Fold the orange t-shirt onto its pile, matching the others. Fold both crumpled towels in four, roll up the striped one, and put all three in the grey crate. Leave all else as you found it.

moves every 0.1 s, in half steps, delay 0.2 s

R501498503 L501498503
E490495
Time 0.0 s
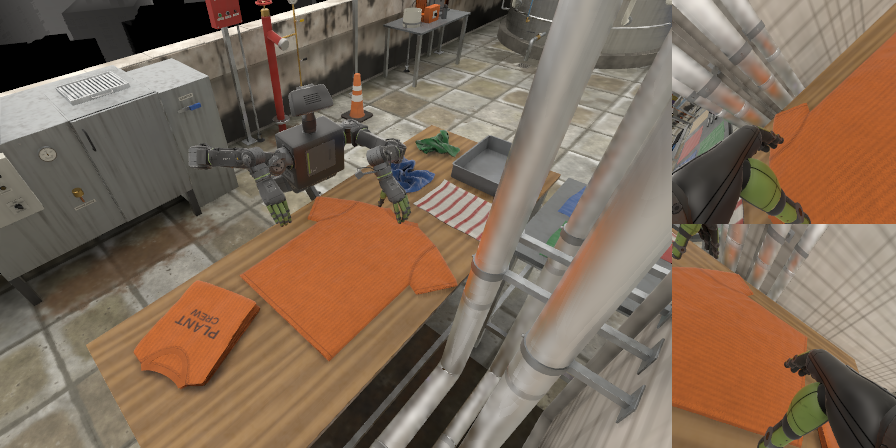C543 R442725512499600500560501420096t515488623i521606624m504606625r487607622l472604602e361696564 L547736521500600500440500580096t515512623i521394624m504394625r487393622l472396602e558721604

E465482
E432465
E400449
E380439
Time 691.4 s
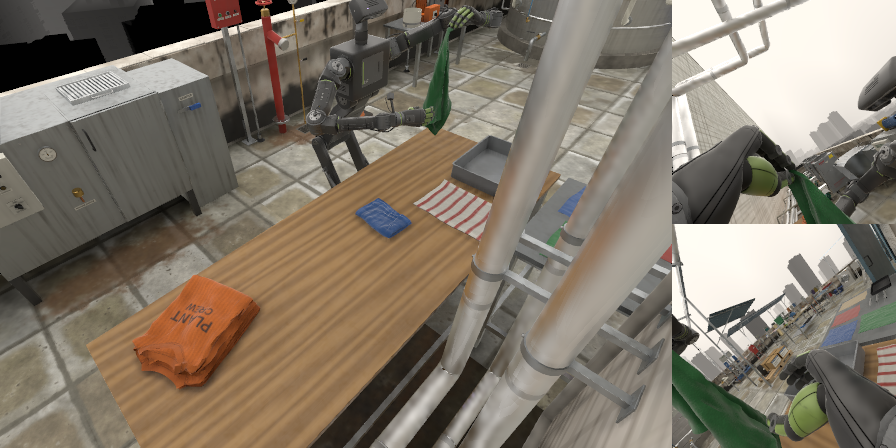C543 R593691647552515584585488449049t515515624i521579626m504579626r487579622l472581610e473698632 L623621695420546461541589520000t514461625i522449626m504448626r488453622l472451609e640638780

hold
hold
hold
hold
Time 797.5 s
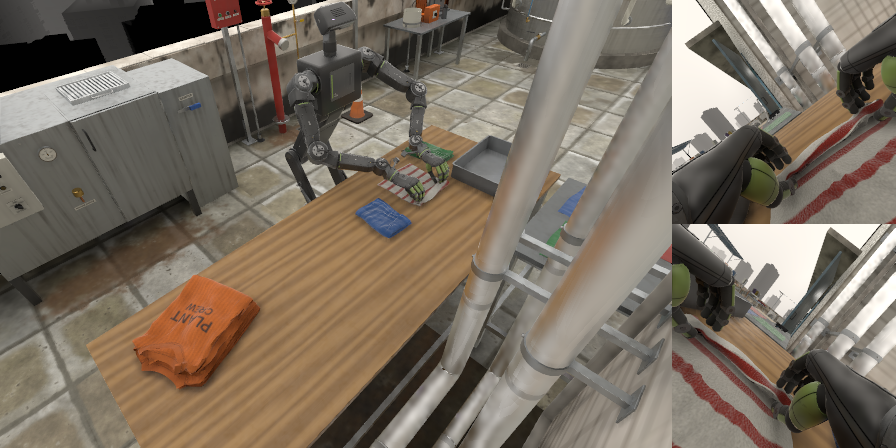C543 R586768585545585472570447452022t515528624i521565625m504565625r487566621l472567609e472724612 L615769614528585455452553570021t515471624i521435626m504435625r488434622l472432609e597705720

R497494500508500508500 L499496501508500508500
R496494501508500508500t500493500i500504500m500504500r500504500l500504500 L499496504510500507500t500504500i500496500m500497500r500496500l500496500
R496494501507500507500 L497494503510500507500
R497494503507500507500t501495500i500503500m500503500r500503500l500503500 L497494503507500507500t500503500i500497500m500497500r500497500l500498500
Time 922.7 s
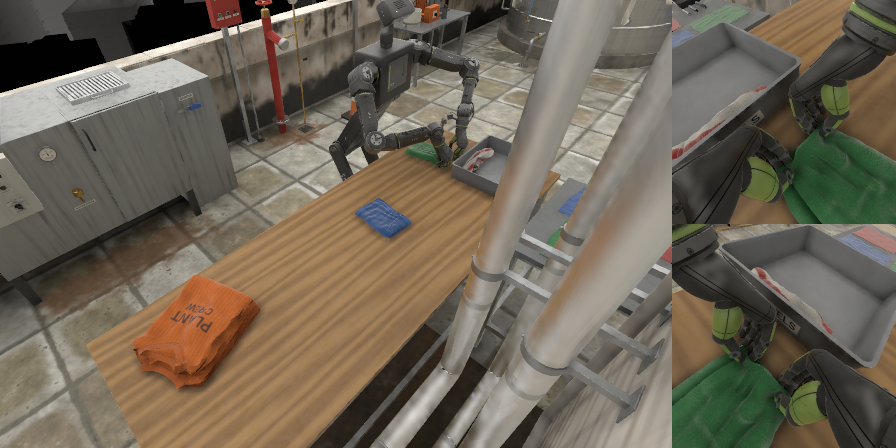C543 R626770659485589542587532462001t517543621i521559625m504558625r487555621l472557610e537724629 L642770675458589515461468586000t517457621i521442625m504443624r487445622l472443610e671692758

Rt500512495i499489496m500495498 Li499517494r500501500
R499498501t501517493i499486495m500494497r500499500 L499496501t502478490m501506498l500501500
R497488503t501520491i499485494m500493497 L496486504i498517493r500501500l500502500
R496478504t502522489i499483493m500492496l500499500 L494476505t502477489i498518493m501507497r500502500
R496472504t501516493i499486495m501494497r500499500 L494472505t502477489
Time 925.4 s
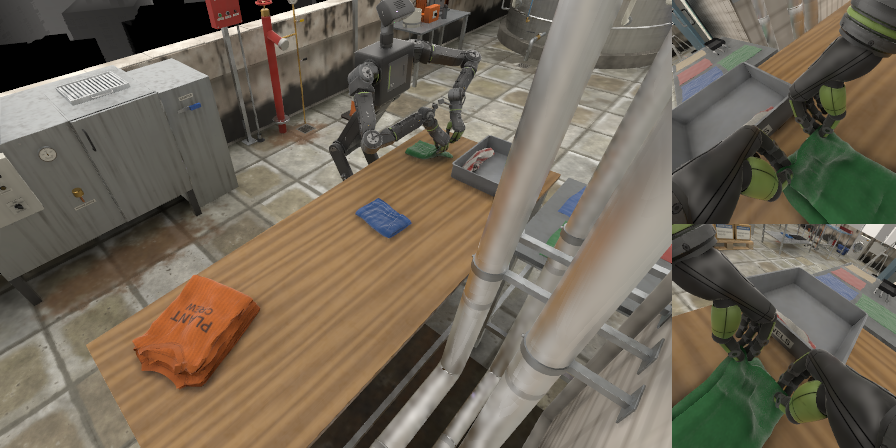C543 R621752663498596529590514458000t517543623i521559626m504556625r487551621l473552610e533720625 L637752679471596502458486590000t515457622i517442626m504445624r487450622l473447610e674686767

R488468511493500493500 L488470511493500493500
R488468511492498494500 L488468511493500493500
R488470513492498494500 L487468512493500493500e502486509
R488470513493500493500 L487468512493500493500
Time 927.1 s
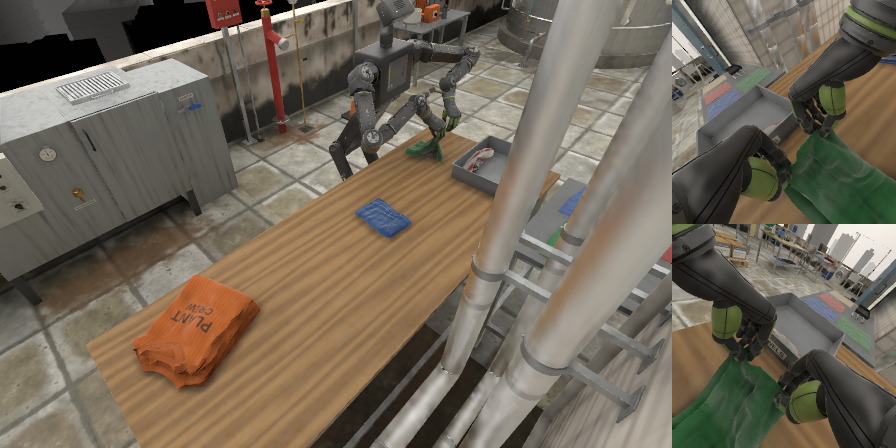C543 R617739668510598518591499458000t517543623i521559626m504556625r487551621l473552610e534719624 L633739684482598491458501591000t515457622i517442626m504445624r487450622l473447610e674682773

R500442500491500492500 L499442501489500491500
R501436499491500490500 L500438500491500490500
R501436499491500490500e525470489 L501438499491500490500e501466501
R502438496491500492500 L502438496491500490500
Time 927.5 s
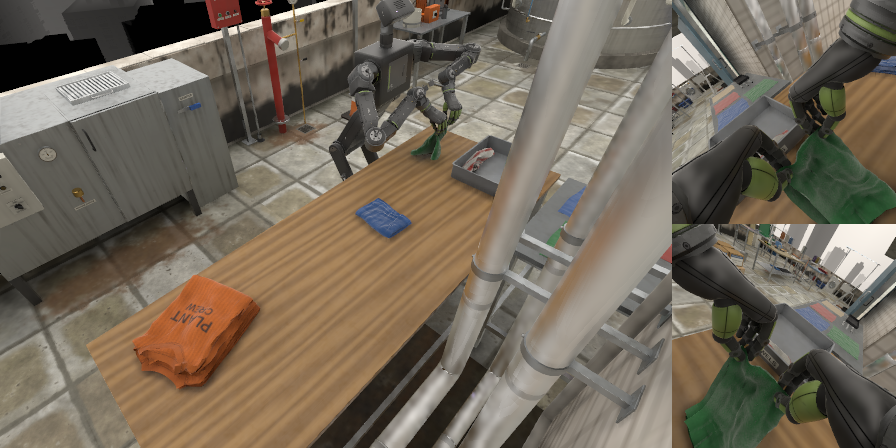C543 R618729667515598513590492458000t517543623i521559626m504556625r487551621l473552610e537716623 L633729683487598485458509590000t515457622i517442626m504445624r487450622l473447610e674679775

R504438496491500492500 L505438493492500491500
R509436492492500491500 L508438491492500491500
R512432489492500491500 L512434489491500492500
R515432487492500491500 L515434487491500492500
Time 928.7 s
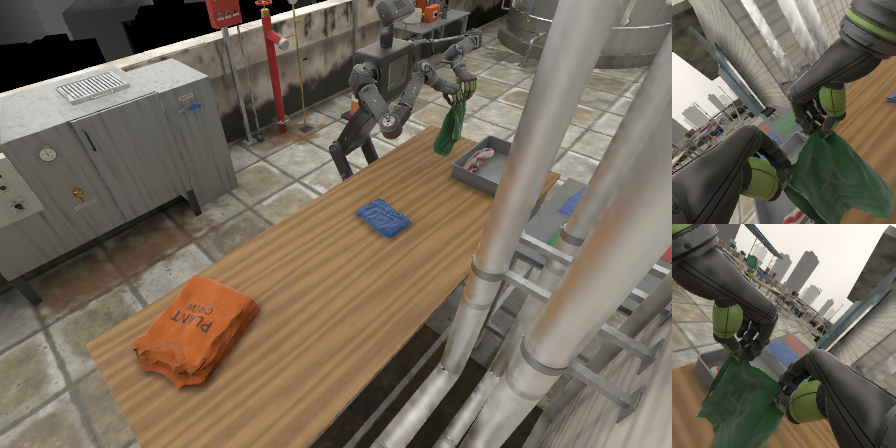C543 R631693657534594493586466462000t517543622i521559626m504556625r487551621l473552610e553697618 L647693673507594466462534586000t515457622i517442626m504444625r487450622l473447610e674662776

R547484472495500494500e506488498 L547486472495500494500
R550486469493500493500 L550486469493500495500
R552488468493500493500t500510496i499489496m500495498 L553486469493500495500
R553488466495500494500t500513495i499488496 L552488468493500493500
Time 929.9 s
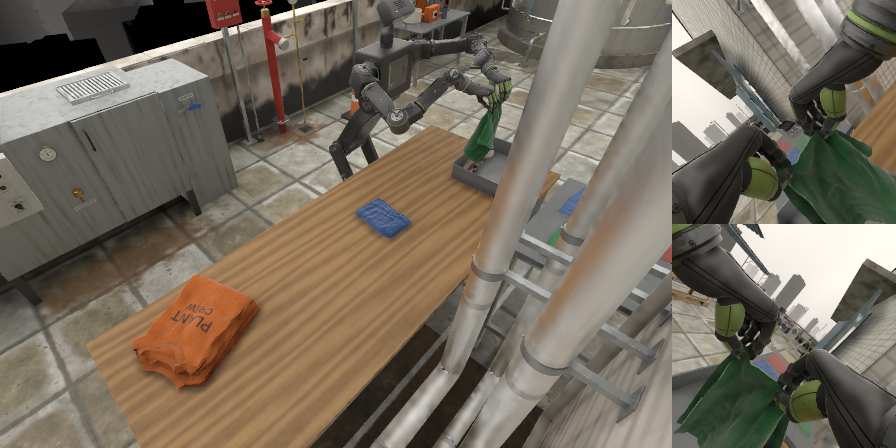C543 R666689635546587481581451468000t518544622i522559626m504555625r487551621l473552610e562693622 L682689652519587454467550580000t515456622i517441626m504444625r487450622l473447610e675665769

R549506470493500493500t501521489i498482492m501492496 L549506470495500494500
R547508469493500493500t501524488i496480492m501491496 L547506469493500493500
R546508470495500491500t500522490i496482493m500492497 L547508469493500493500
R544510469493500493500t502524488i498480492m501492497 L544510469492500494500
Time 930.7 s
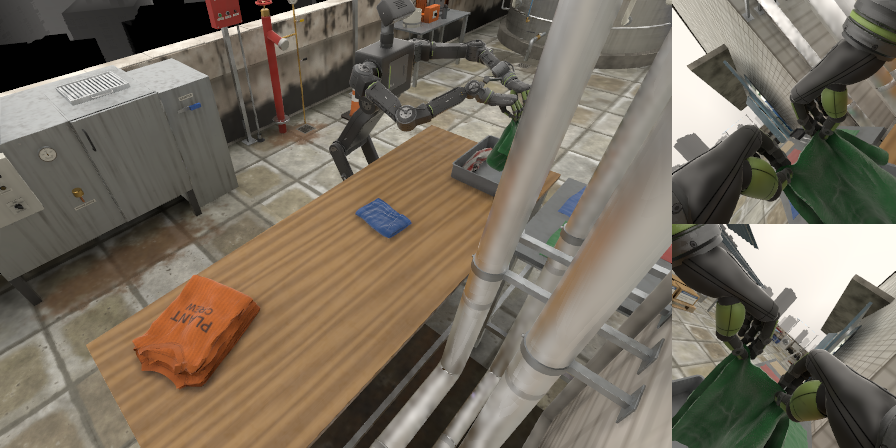C543 R687693622553581475576442472000t516544623i518559626m504553625r487549621l472551610e570693627 L703693638526581447472559576000t515456622i517441626m504444625r487450622l473447610e674670759

R532520464495502494500 L532520464495500494500
R530526465495500494500 L532524464493500495500
R529530466495500494500t502522489i503480492m501493496 L532532467493500495500
R529534466493500493500t503525487i503479492m501492496 L532538467495500494500
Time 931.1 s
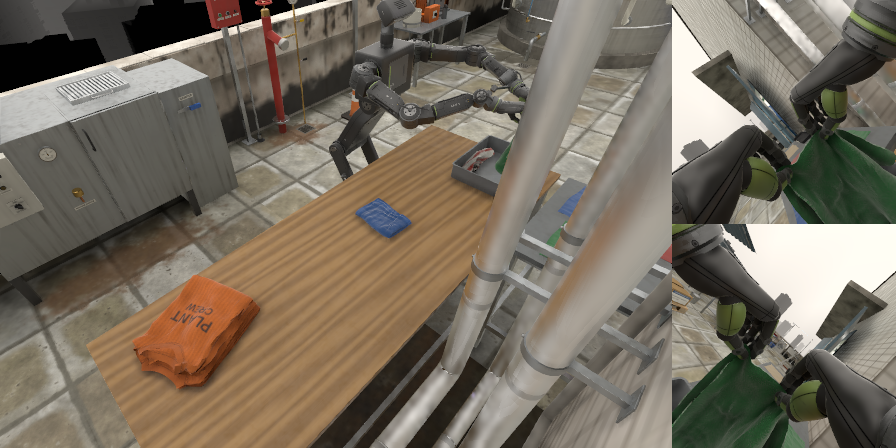C543 R697699613557577471574437475000t516544623i517559626m504553625r487549621l472550610e576692632 L712699629529577443475563573000t515456622i517441626m504444625r487450622l473447610e672673747

R529536469495500494500 L529538469495498494500
R520532474496500496500i502478491 L521528476495498494500
R512520484496500496500 L512522484
R502508493t500522489i498480492m501493496 L505506493497500497500
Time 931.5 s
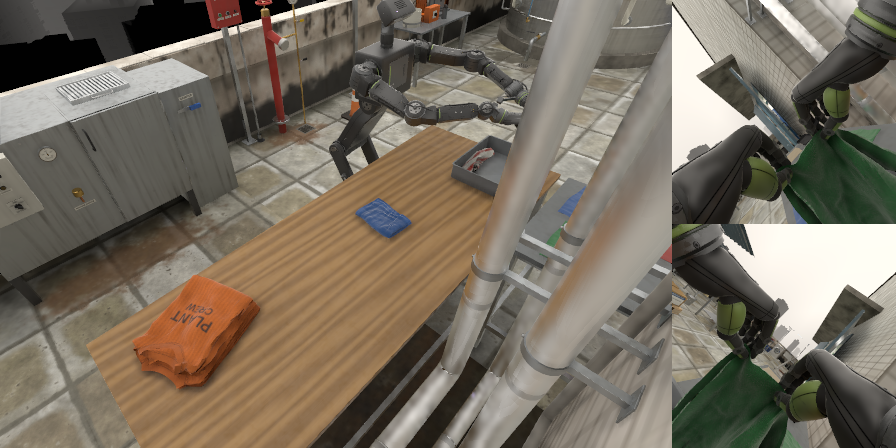C543 R704707606559574469571433478000t519544623i522559627m504553625r487549621l472550610e582692638 L720707622532574441477567571000t515456622i517441626m504444625r487450622l473447610e667675736

Rt497514494i492487495m500496498r500499500
R494496502t496509496i492490496m500498499
hold
Ri497488496
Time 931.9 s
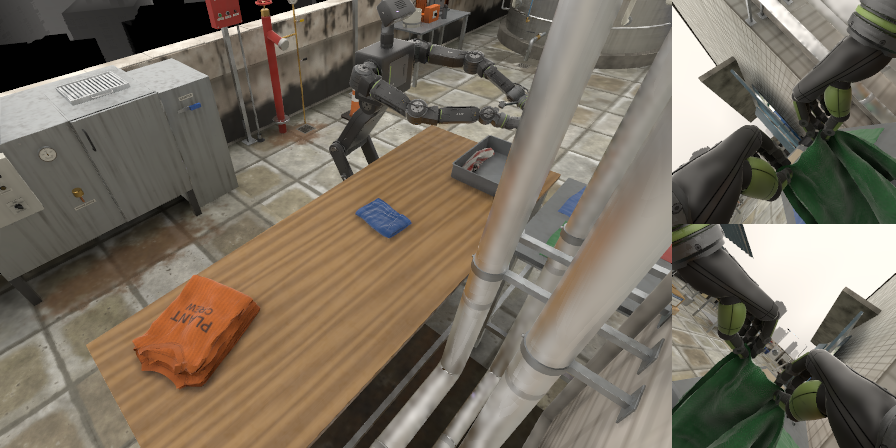C543 R705708604560573468570432478000t518545623i524558627m504551624r487548621l472550610e583692640 L721708621533573440478568570000t515456622i517441626m504444625r487450622l473447610e666674732

hold
hold
R494496502
hold
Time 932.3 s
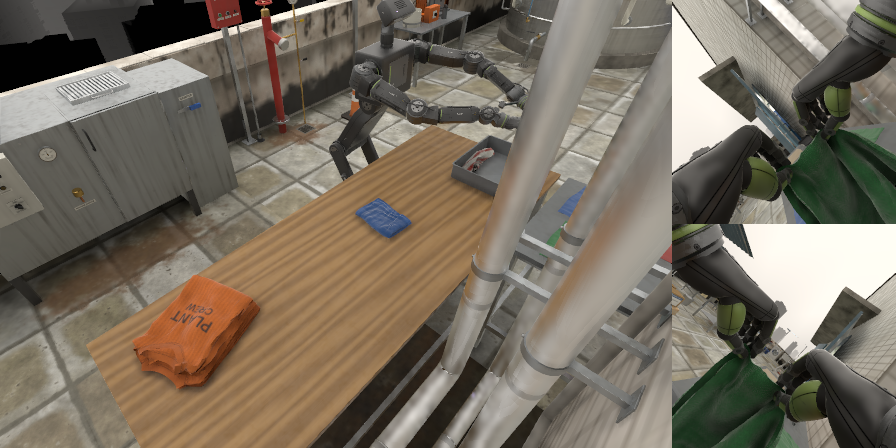C543 R705708604560573468570432478000t518544623i523559627m504550624r487548621l472550610e583692640 L721708621533573440478568570000t515456622i517441626m504444625r487450622l473447610e666674732

hold
hold
hold
hold
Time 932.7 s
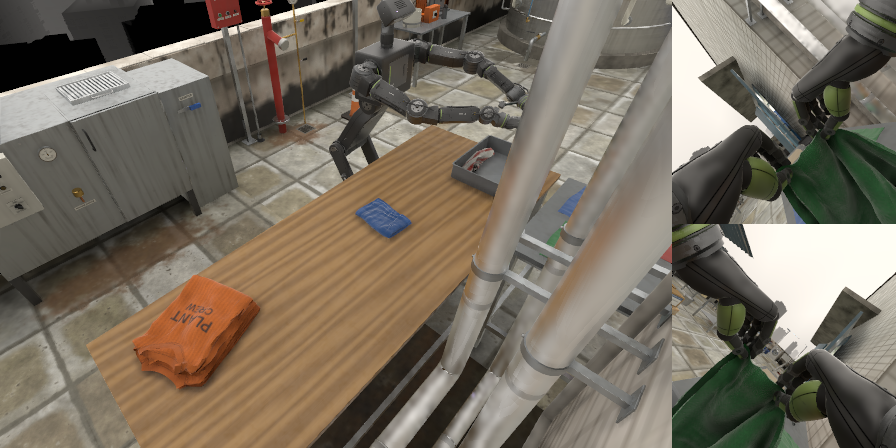C543 R705708604560573468570432478000t518544623i523558627m504550624r487548621l472550610e583692640 L721708621533573440478568570000t515456622i517441626m504444625r487450622l473447610e666674732

hold
hold
hold
hold
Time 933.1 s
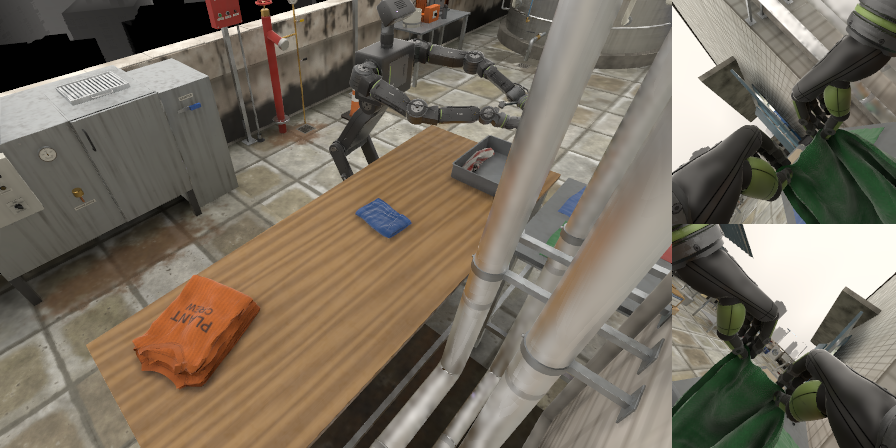C543 R705708604560573468570432478000t518544623i523558627m504550624r487548621l472550610e583692640 L721708621533573440478568570000t515456622i517441626m504444625r487450622l473447610e666674732

hold
hold
hold
hold
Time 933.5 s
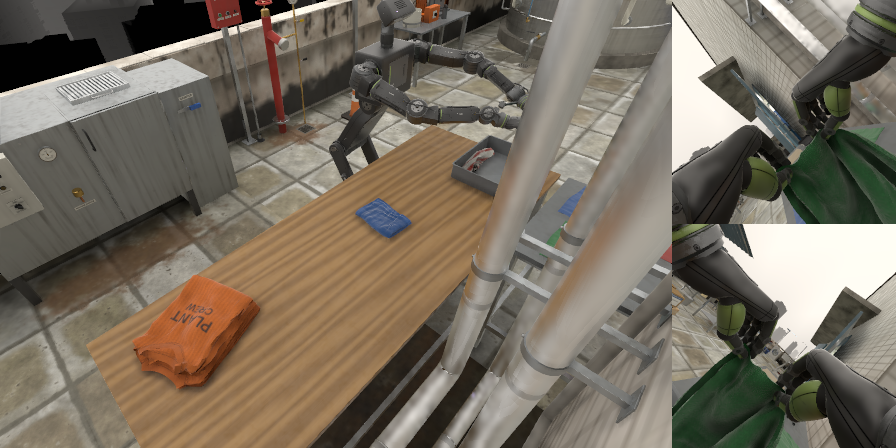C543 R705708604560573468570432478000t518544623i523558627m504550624r487548621l472550610e583692640 L721708621533573440478568570000t515456622i517441626m504444625r487450622l473447610e666674732

hold
hold
hold
hold
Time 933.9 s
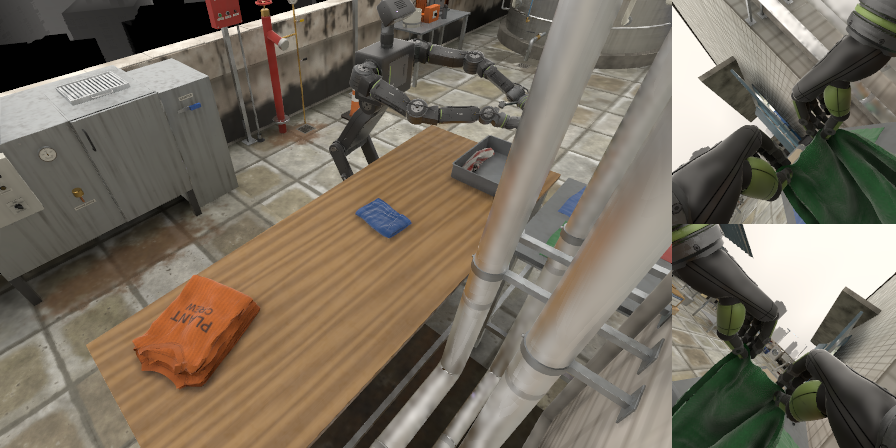C543 R705708604560573468570432478000t518544623i523558627m504550624r487548621l472550610e583692640 L721708621533573440478568570000t515456622i517441626m504444625r487450622l473447610e666674732

hold
hold
hold
hold
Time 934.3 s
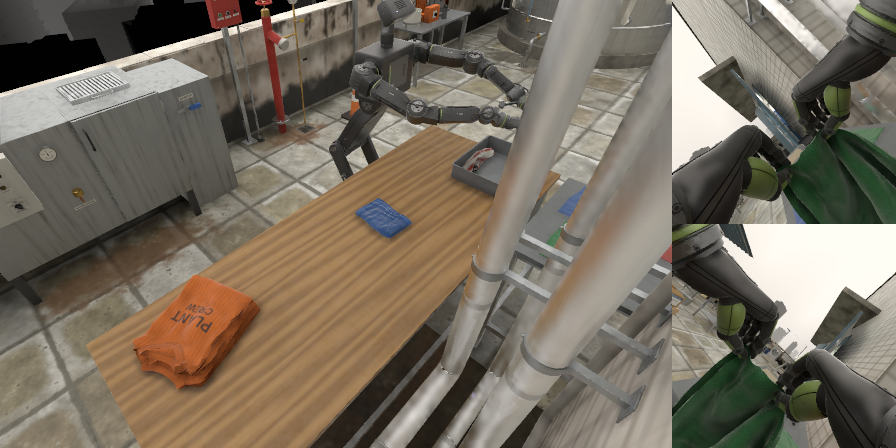C543 R705708604560573468570432478000t518544623i523558627m504550624r487548621l472550610e583692640 L721708621533573440478568570000t515456622i517441626m504444625r487450622l473447610e666674732

hold
hold
hold
hold
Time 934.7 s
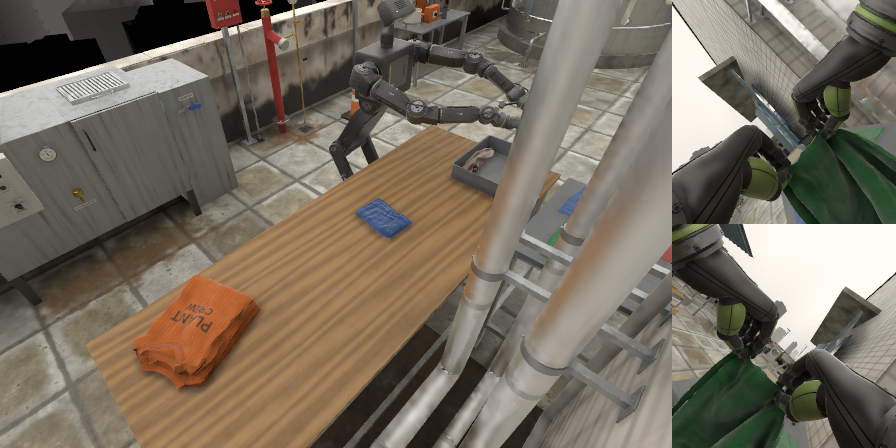C543 R705708604560573468570432478000t518544623i523558627m504550624r487548621l472550610e583692640 L721708621533573440478568570000t515456622i517441626m504444625r487450622l473447610e666674732

hold
hold
hold
hold
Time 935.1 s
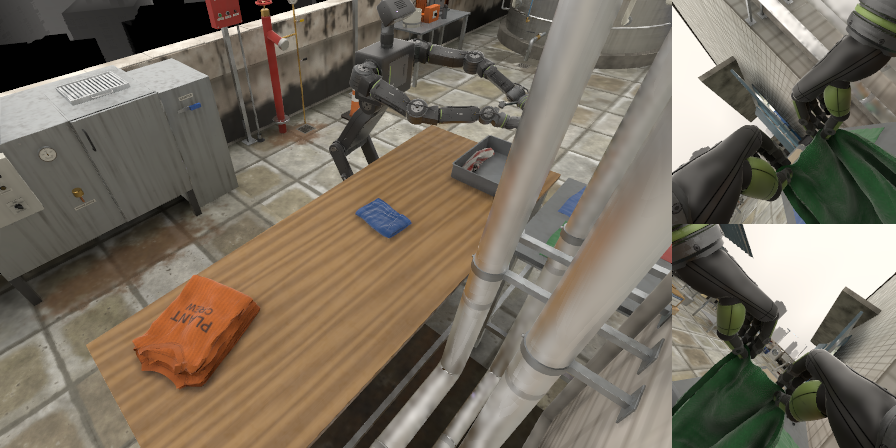C543 R705708604560573468570432478000t518544623i523558627m504550624r487548621l472550610e583692640 L721708621533573440478568570000t515456622i517441626m504444625r487450622l473447610e666674732

R494494502 L493494504
R491482505 L490482506501500501500
R487464509501500501500 L487466509
R481446512503500503500 L478446514501500501500
R476434516503500503500 L471436518503500503500
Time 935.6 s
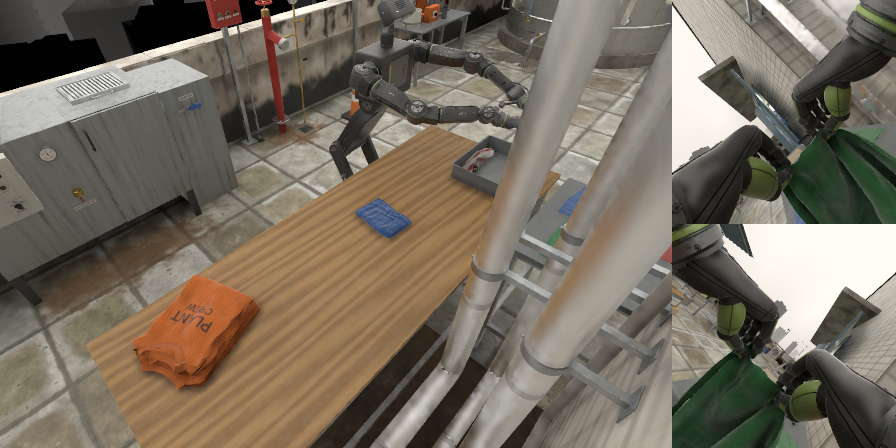C543 R704706605560573468570432478000t518544623i523558627m504550624r487548621l472550610e582691638 L721706621532573440478567571000t515456622i517441626m504444625r487450622l473447610e667672734

R472436520503500503500e483476475 L468434521503500503500
R469440519504500502500e483476475 L465442521503500503500e508464527
R466450519505500503500 L460452522505500503500
R462458520504500504500 L458460521505500503500
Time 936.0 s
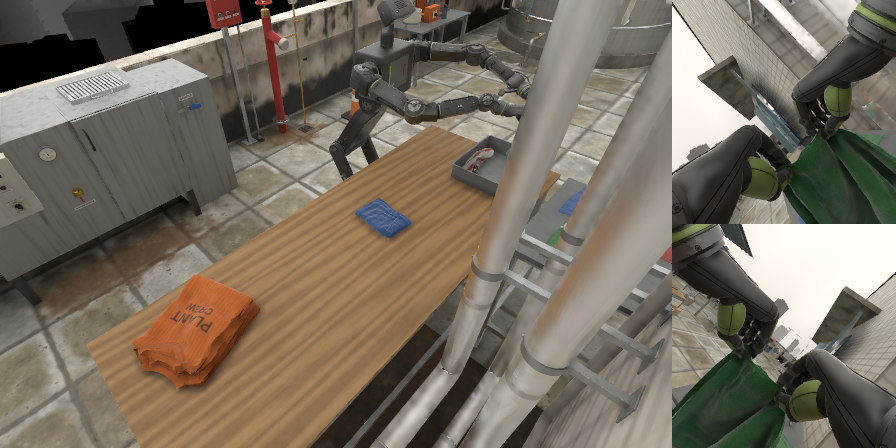C543 R699693608558575469572434477000t519544623i523558627m504550624r487548621l472550610e578687632 L716693624531575441476566572000t515456622i517441626m504444625r487450622l473447610e670664742

R455462521504500504500 L452464521504498504500m501508497
R449466521504498504500 L446466524504498504500
R442468522505498506500t498511496i497487496 L439468525504500504500
R436470522505498506500t499514494i497485494m501498499 L433472524504500504500m500508496
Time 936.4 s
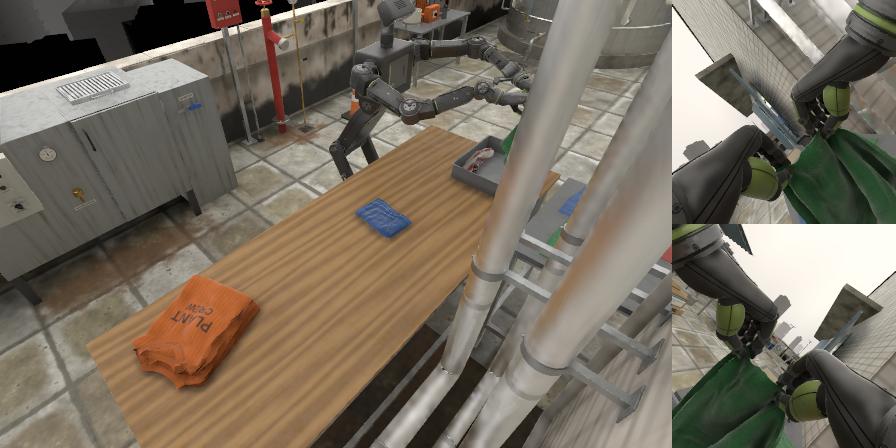C543 R691684613556578472574437475000t519544623i523558627m504550624r487548621l472550610e571686626 L707685629529578444474562574000t515456622i517441626m504444625r487450622l473447610e672661749

R435474523505498503500t499518493i497483494m501497499 L431476521504498504500l500501500
R435482523507498505500t500520491i498482493m500496498e462496475 L432480523505498506500e500484516
R436488522505498506500t500523489i498480492m500495498e460496476 L435488523507500505500e499482514
R438492520504500504500t501526487i498478491m501494497l500499500e463500479 L436494522505500503500e501490513
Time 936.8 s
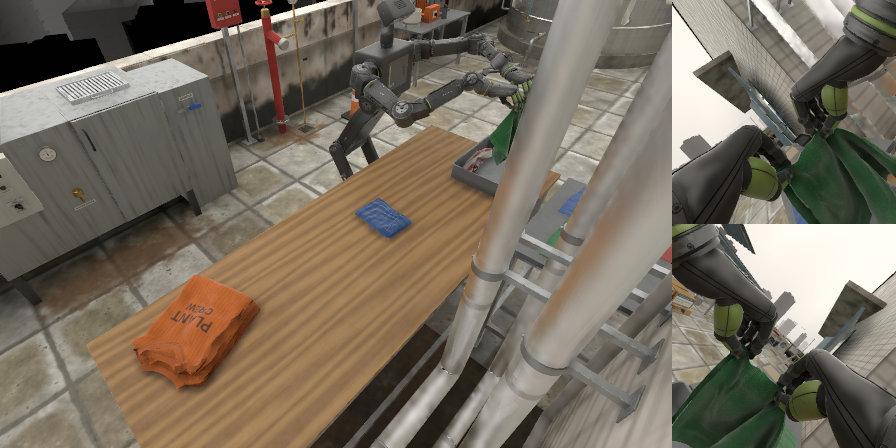C543 R677679618554580475576441474000t518544623i522559627m504551624r487548621l472550610e563686620 L693679634527580447471559575000t515456622i517441626m504444625r487450622l473448610e673658755

R439498522504500504500t501526486 L436498522504498504500e499490508
R439496522504498504500 L438498523504498504500e500492506
R439496522505498506500 L438498523504500504500
R439498522505498506500 L436498522504500504500
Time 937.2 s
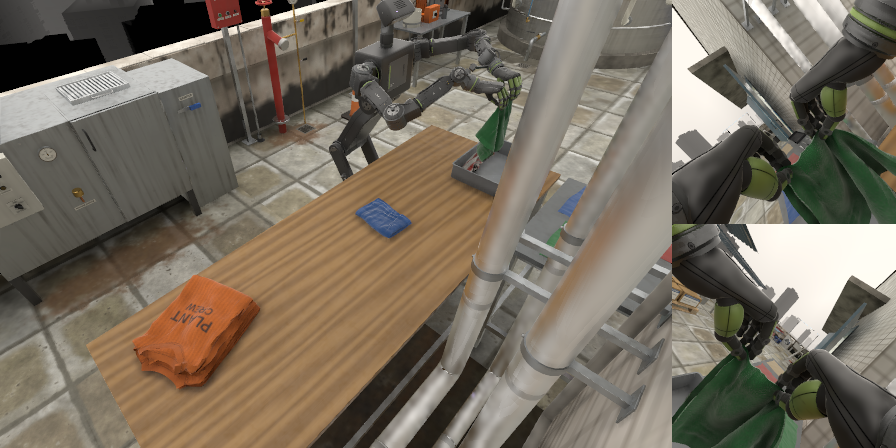C543 R664678622552583478578444473000t519545623i523559627m504551624r487548621l472550610e554686615 L679678639525583450468556577000t515456622i517441626m504445625r487450622l473448610e673656758

R439500522504498504500 L436500522504498504500
R438500520504498504500 L436500522504498504500
R436500522505498506500 L435500523505500503500e495486491
R436502522 L435502523505500503500e495484491
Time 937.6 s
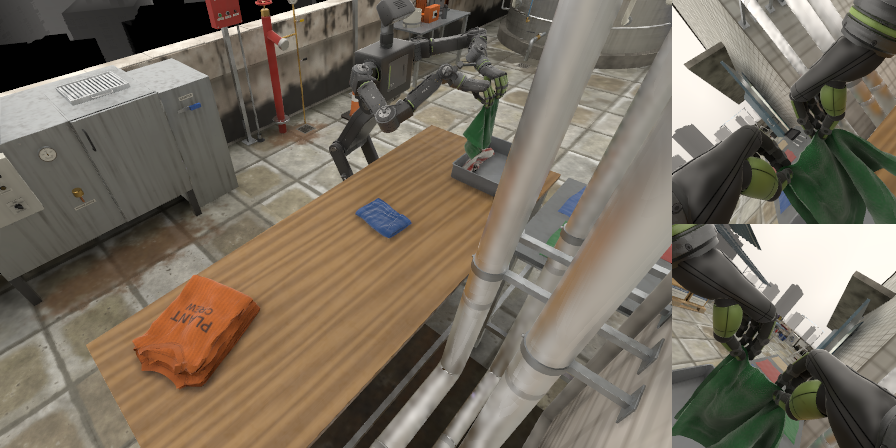C543 R652678626549585481580447472000t520545623i524559627m505551624r487548621l472549610e547686613 L668679643523585452466553578000t515456622i517441626m504445625r487450622l473448610e673655758

R436504522504498504500 L436504522504498504500e495486488
R436504522505498506500 L436506522504498504500
R438504520505500506500 L435508523504498504500
R441508520504500504500 L438508523504498504500
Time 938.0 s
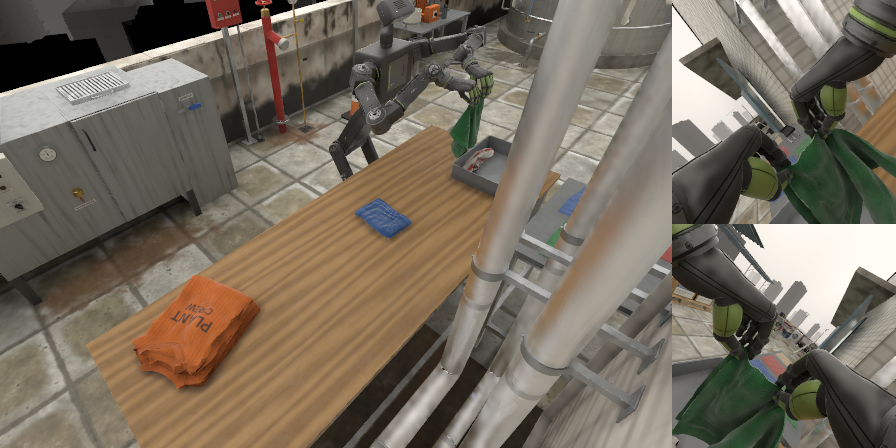C543 R636680631546587484582451472000t520545623i524559627m505551624r487548621l472549610e536687610 L652680648520587455463549579000t515457622i517441626m504445625r487450622l473448610e671652755

R449506518503498503500 L449508518504500504500
R464504513503498503500t499523488i496479491m500494497 L464506513
R483502507t499520491i496481493m500495498 L481502509
Rt498512495i498485495m500497499 L494500505501500501500
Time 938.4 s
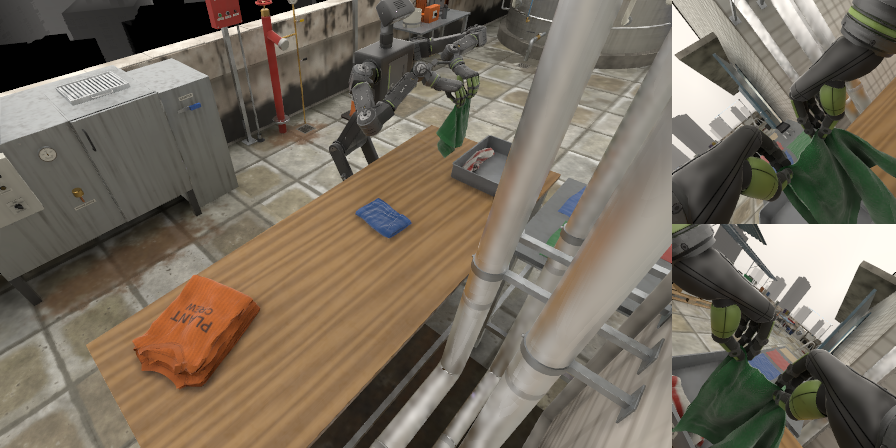C543 R624682635544589487584454471000t520545623i523559627m505551624r487548621l472549610e527687609 L640682652518589458462546580000t515457622i517442626m504445625r487450622l473448610e670651752

R500498503t498510496i499486495m500498499
Rr500499500
hold
hold
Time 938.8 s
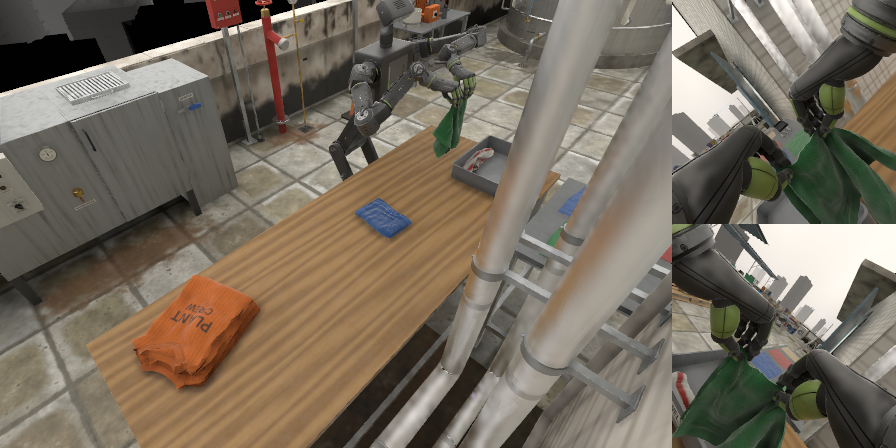C543 R623682636544589487584455471000t519544623i522559627m504550624r487548621l472549610e527687609 L638682652517589458461545580000t515457622i517442626m504445625r487450622l473448610e670651751

R500496503
R501496504 L498496504
hold
hold
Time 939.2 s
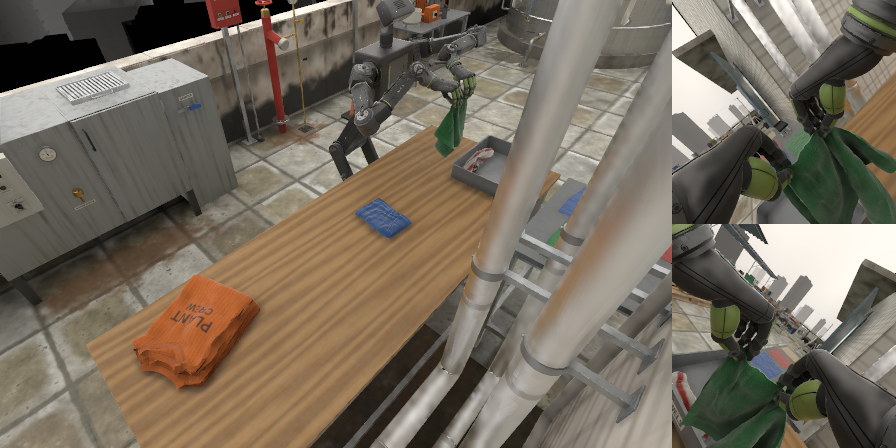C543 R623682636544589487584455471000t519544623i522559627m504551624r487547621l472549610e527687609 L638682653517589458461545580000t515457622i517442626m504445625r487450622l473448610e670651751

hold
hold
B497499500
B488495498
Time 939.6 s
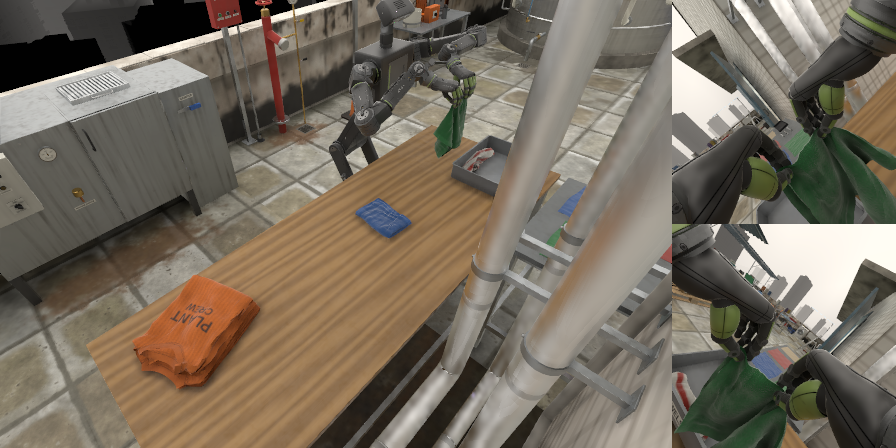C543 R623682636543589487584455471000t519544623i522559627m504550624r487547621l472549610e527687609 L638682653517589458461545580000t515457622i517442626m504445625r487450622l473448610e670651751

B474490494
B461484492
L481492506 B452481490
B447479489
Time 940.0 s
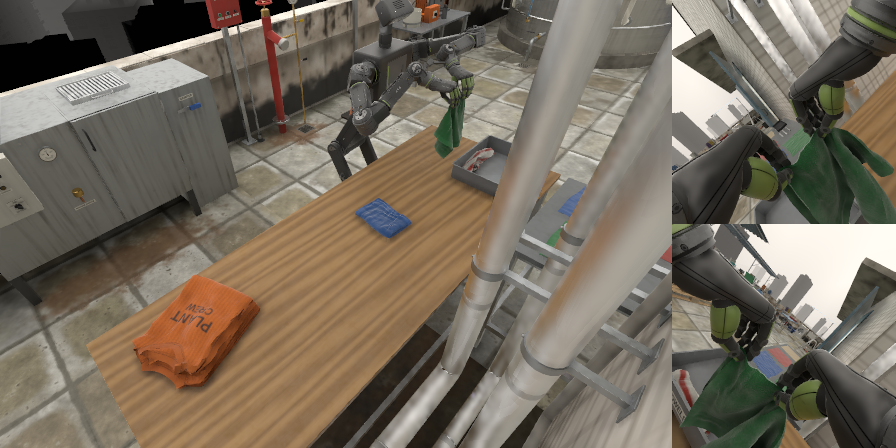C543 R616683637543590487584456470000t519544623i522559627m504551624r487547621l472549610e515687613 L632683654516589458462545581000t515457622i517442626m504445625r487450622l473448610e660650753

B447479489
B452481490
B461485492
B473489494
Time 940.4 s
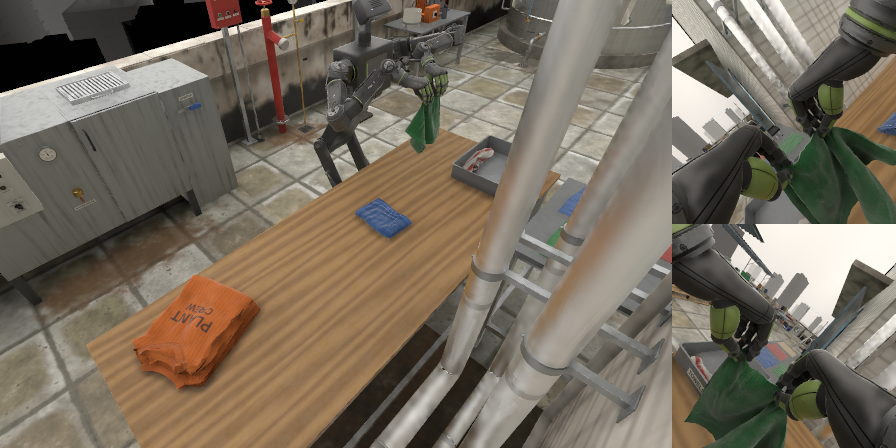C543 R587681645543589485583454467000t519544623i522559627m504551624r487547621l472549610e489687623 L602681661516589457465546582000t515457622i517442626m504445625r487450622l473448610e638651758

B487494497
hold
hold
hold
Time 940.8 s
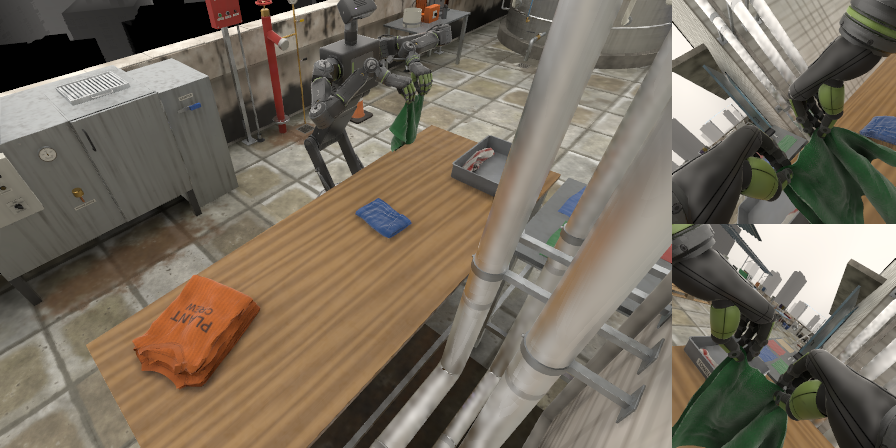C543 R575681648543589485582454466000t519544623i522559627m504551624r487547621l472549610e480687626 L591682664515589457466546582000t515457622i517442626m504445625r487450622l473448610e630651760

hold
hold
hold
hold
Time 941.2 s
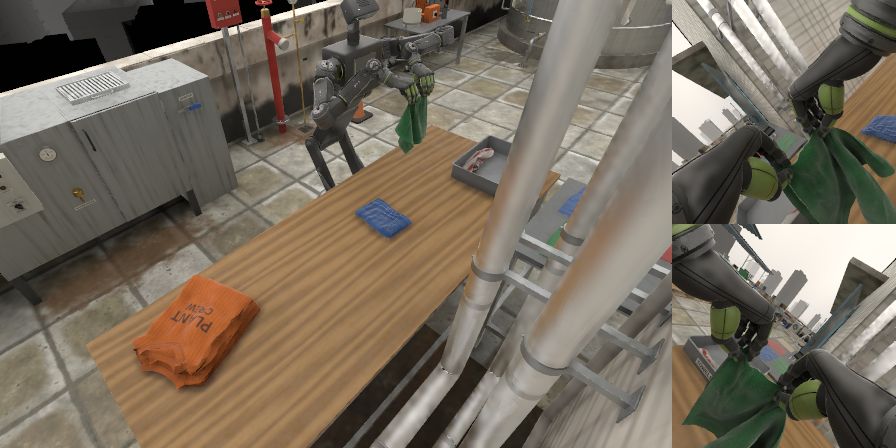C543 R578682647543589485582455466000t519544623i522559627m504551624r487547621l472549610e480687626 L594682663515589457466545583000t515457622i517442626m504445625r487450622l473448610e631651760

hold
hold
hold
hold
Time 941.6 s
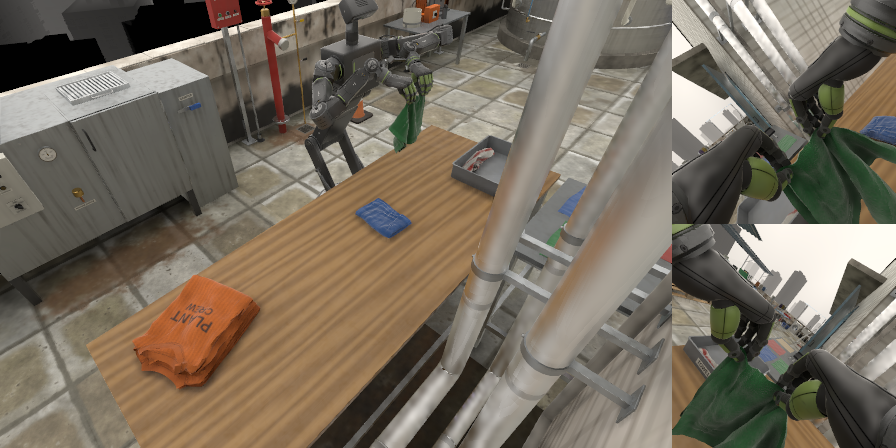C543 R577682647543589485582455466000t519544623i522559627m504551624r487547621l472549610e480687626 L593682663515589457466545582000t515457622i517442626m504445625r487450622l473448610e631651760

hold
hold
hold
hold
